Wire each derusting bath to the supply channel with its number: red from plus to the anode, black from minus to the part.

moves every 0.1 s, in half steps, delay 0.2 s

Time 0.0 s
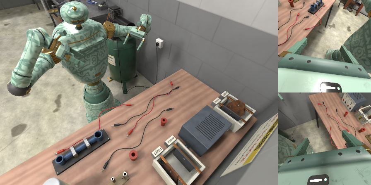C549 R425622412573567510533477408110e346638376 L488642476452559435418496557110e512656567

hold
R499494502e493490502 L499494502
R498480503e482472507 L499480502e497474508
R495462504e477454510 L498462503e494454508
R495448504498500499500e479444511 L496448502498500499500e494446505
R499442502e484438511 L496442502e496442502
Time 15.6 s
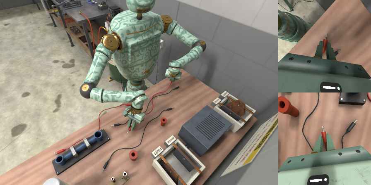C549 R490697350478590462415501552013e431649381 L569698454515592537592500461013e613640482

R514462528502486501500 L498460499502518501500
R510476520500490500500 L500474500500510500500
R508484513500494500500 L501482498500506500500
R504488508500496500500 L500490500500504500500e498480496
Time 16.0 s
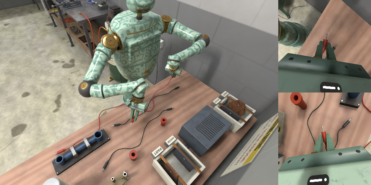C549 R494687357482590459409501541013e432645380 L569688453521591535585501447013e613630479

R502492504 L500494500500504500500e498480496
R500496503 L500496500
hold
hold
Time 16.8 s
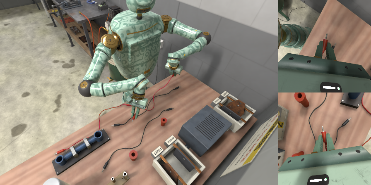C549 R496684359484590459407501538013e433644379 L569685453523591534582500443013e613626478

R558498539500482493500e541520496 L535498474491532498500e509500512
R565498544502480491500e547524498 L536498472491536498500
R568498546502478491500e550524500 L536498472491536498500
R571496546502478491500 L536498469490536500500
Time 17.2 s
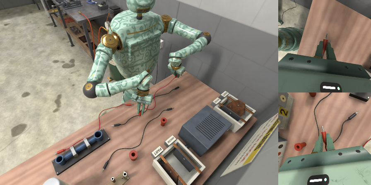C549 R505684366492591458404504528013e439646378 L576685448528593524570497429013e615627481

R571496546502478491500 L535500471490536500500e512528527
R571496546502478491500 L536500469490536500500e513524530
R568496546502478491500 L533498470491536498500
R568496546503478490500 L533496470491536498500
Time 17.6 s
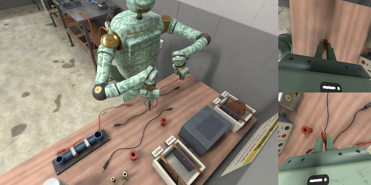C549 R522684377506591459401511510013e454652378 L584685441533594507545491411013e618634488

R569498545503478490500 L533498470490536500500
R571496542501476488500e550536523 L533498470490536500500
R572496537501476488500e549540527 L533500470490536500500
R570498530500476490500 L532500471491536498500
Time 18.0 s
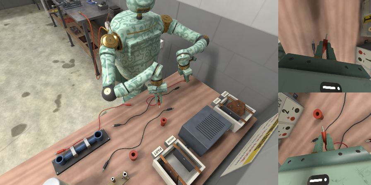C549 R535683385517591462401516496013e462655380 L591685435533594494524486404013e619640493

R572498524500478490500 L532500471490536497500
R577496518502480491500 L530500470488536499500
R579500505502482491500 L529504472490536500500e488544529
R580504493500480490500 L527504471491536498500e488538526
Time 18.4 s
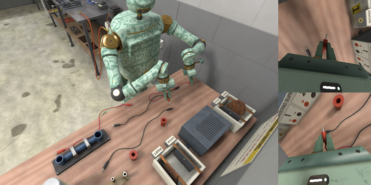C549 R551683391529590467405523479013e473662386 L598685428530593479497479402013e618651499

R575514487500480490500 L527506471491536498500
R571524483500480490500 L526506469490538500500
R566534485500478490500 L525508471490538500500
R561540489500478490500 L525510471490536500500
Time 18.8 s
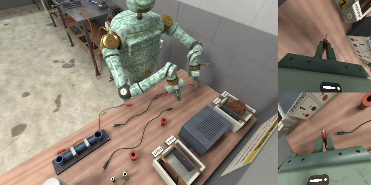C549 R568684391539588473410529466013e482665391 L605686422523591466472473408013e616659505

R553542490502478491500 L526510469490536500500
R544540491502480491500 L526512469491536498500
R532532491500486493500 L522510471491534498500
R524526495500490493500 L517510475490530500500
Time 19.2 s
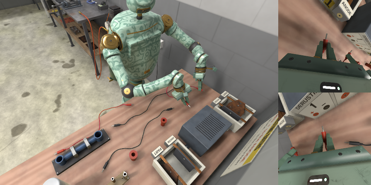C549 R583693388548586482420535451013e487667395 L611689415510588454446466423013e615662508

R517518498501494496500 L512510481493524500500
R512514497500494497500 L510508487496518499500
R508510496 L506504492497512500500
R506508499 L502502494497508500500
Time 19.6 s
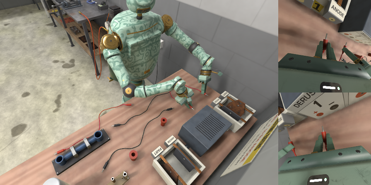C549 R588698387553584486425538446013e488667397 L615691410502585448432463437013e615663508

R504504501501498498500 L501500496498506499500
R503502500 L501500498500504500500
hold
hold
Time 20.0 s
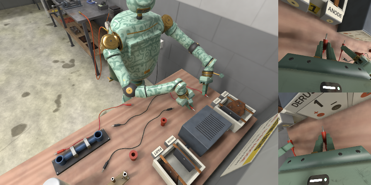C549 R590700387554583487427539444013e489667397 L616692408498584446428462442013e614663508

hold
hold
R499500502
hold
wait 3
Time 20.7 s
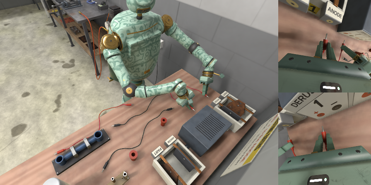C549 R590701387554583487427539444013e489667397 L616692408497585447428461443013e614663508

R506500489 L508500489
R514502478499500502500 L517500478
R519502475 L519500472
R517502478 L518500473
R512500481498502499500 L515498481
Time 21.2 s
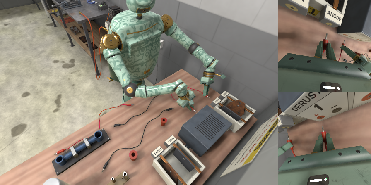C549 R592701384553584487427538444013e492665397 L619692405497585447428461443013e614662504

R510498487 L510498487
R508498489 L508498489
R508500489 L511498488
R511500486 L511498486
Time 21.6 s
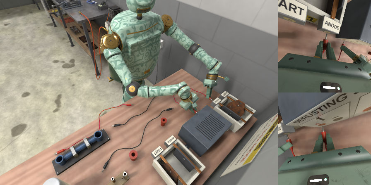C549 R595701380554583486426538444013e494664398 L622692401497585447428461443013e613661500

R511498483 L515498484500500497500
R507498488 L517496481496498495500
L524496475494496495500e492504484
L525496474494496495500
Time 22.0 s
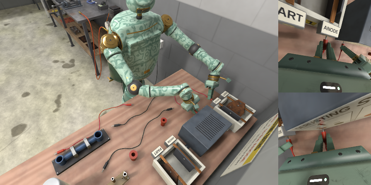C549 R596702378553584487426538444013e496662398 L623692399497585448427462443013e612660497

L528494473492496494500
L528494473
R507498490
R512498481495502496500 L514496488495496496500
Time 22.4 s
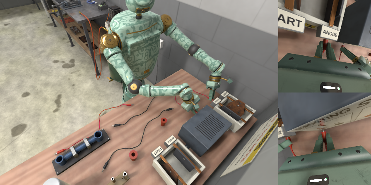C549 R596702378553584487426538444013e497662398 L625692397497585447427462443013e611660494

R519496472494502495500 L506496495497498500500
R520496467494502495500 L504496495
R518496466492504494500 L504498495
R517496468
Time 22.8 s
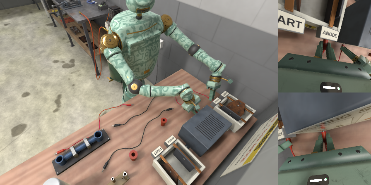C549 R597702377553584487427538444013e498661398 L625692397497585447427462443013e611660495

hold
R509496482496504495500
R503496492500502497500
R502498494
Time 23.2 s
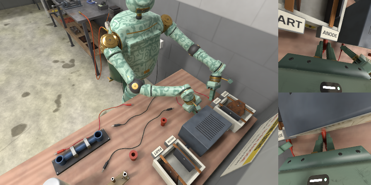C549 R598702376553584486427538443013e498661398 L625692397497585447427462443013e611660495

hold
hold
R500498497 L503498500
R498498499500500500517 L500498500498498499517
